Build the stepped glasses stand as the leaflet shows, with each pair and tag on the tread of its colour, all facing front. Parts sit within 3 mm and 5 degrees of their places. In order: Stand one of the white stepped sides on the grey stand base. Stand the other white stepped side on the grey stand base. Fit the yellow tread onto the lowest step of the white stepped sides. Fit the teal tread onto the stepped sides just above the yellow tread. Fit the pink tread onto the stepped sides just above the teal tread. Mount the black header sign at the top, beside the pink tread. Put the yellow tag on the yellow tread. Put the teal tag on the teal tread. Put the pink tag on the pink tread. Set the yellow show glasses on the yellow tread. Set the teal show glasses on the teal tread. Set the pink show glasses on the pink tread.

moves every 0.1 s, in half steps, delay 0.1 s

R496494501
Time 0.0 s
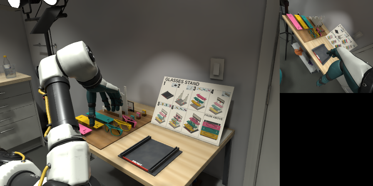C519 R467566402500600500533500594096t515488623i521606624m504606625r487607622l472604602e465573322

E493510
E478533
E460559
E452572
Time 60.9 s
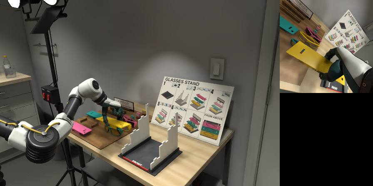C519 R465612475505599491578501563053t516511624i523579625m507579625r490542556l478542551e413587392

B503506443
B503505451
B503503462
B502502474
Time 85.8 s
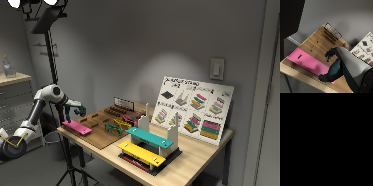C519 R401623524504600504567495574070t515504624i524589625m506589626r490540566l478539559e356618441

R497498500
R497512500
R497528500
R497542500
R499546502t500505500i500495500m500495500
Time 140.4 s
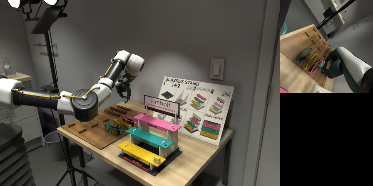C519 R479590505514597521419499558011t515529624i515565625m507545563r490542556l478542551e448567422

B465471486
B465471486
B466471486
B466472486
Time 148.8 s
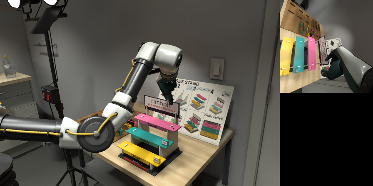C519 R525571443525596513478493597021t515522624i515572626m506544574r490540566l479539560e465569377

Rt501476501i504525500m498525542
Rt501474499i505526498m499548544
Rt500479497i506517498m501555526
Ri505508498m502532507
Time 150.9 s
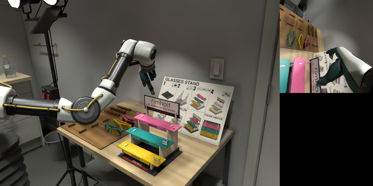C519 R506571487525596513478493597096t515488623i524606624m506607625r490540566l479539560e449569418

B542542501
B537537500
B532532500
B526526501
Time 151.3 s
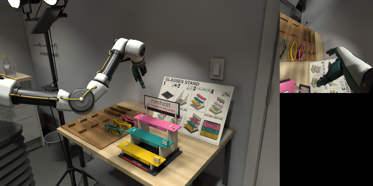C519 R496571513525596513477493597096t515488623i524606624m506607625r490540566l479539560e437568446

B519519501
B511511500
hold
hold
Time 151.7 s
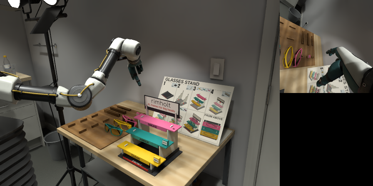C519 R492571521525596513477493597096t515488623i524606624m506607625r490540566l479539560e434568453

hold
hold
hold
hold
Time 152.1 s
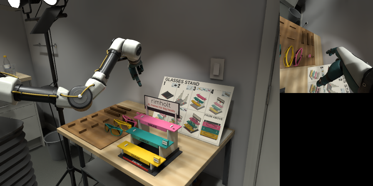C519 R493571520525596513477493597096t515488623i524606624m506607625r490540566l479539560e434569454

hold
hold
hold
hold
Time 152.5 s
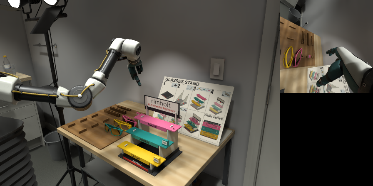C519 R493571520525596513477493597096t515488623i524606624m506607625r490540566l479539560e434569454

hold
hold
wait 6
R498506506500506500500t500511501i500492501m500493500
R498516514500514503500t500517501i500485501m500487500
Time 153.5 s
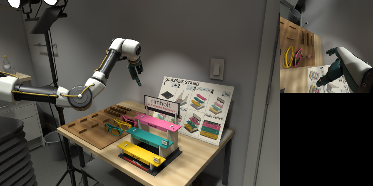C519 R493571520525596513478493597096t515488623i524605624m506606625r490540566l479539560e434569454

R499530523500522506500t500515501i500486500m500487500
R501542533501530508500t500513500i500489500m500488500
R502556541502538510500t500513500i500488500m500488500
R500566547504544508500t500513500i500487500m500488500
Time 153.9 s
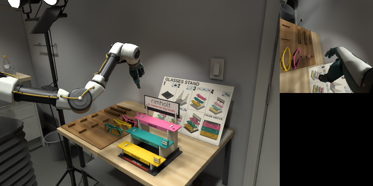C519 R493579525522597509495492600065t515508624i524587625m506589625r490540566l479539560e431575457

R497574550508546506500t500511500i500488500m500488500
R495578550512548507500t500509500i500488500m500488500
R492580550515548507500t500508500i500495500m500488500
R487584549518546507500t500502500i500495500m500495500
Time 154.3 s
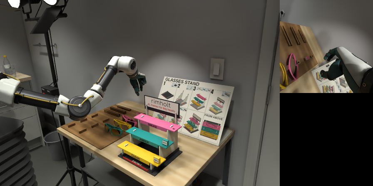C519 R494594536519598508528487595035t515522624i524571625m506573625r490540566l479539560e425587461

R483584548520544504500t500502500m500496500
R478582545522540502500t501501500m500499500
R478576539522532502500t501507499i499497499m500496499r500500498l500500498
R479568532520526501500t500502500i500498500m500499500r501500500l500501500
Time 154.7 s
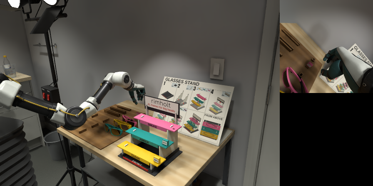C519 R491610545519597514553477582029t515524624i524568625m506568625r490540566l479539560e418597463

R486554523514518502500t500506499i500497499m500497499r500500499l500500499
R492542516510510501500t500498500i500501500m501501500r500500501l500500501
R495522509
Rt500497501m500501501
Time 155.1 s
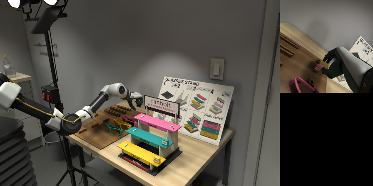C519 R489623551521595522564469571023t515528624i524566625m506567624r490540565l479539559e411605465

R498496499
hold
hold
hold
R502514504t500502500i500501501
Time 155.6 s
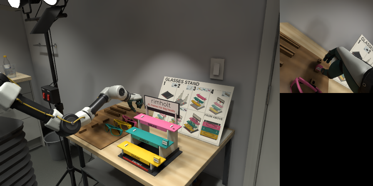C519 R489624551521595523564469571026t515526625i523567625m506567625r490540566l478539560e411605465

R505534509t500506500i500497501m500495500
R507546511t500506500i500495500
R507542511t500505500i500493500m500495500
R503524505t500505500i500494500m500495500
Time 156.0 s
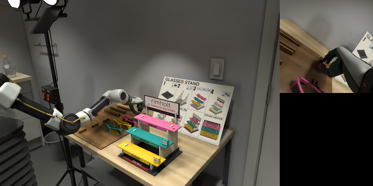C519 R491632553521595523564469571015t515532625i523562626m506562625r490540566l478539560e409605469

R499506502t500505500i500494500m500495500
Rt500500499i500493500m500494500
Rt500505498i500497499m500498499
Rt501512497i499497498m500498498r500500498l500500498
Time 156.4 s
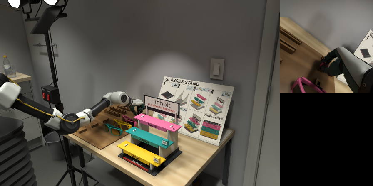C519 R491634553521595523564469571010t515532625i524557626m506557626r490540566l478539560e409605469

R498496499t502518495i499496497m500496497r500500497l501500497
Ri499494497m500495497r500500497
Rr500500497l501501497
Rt501514495i498493498m499494497r500500497
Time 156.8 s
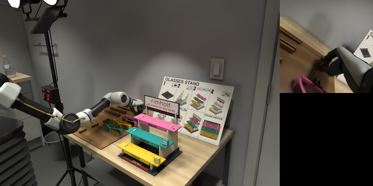C519 R491634553521595522564469571008t515535625i524558625m507559625r490540562l479539556e409605469

Rr500500497l500500498
Rr500500497l500500498
hold
Rr500501498l500501498
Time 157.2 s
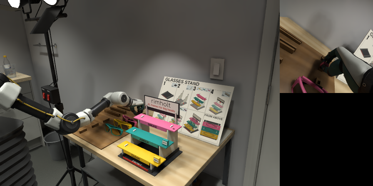C519 R491634553521595523564469571008t515535624i523558626m506558625r490540559l479540553e409605469

hold
hold
R498496499i499492497r499501499l500501499
hold
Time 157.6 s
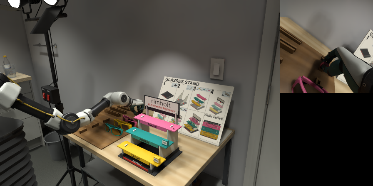C519 R491634553521595523564469571008t515535624i523558625m506558625r490541557l478541552e409605469

R498496499
Ri499493498r500501499
hold
hold
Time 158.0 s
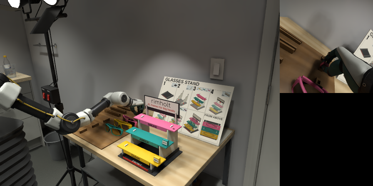C519 R491634553521595523564469571008t515535624i523558626m506558625r490542556l478542551e409605469

R498476499
R498452499
R498422499
R498404499
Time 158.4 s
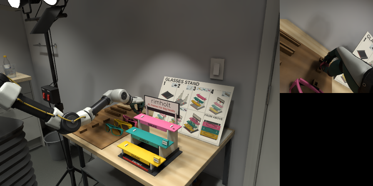C519 R491626553521595523564469571008t515535624i523558626m506558625r490542556l478542551e410603469

R501386498
R504380498497498500500
R507374498496494499500
R510374498497492500500
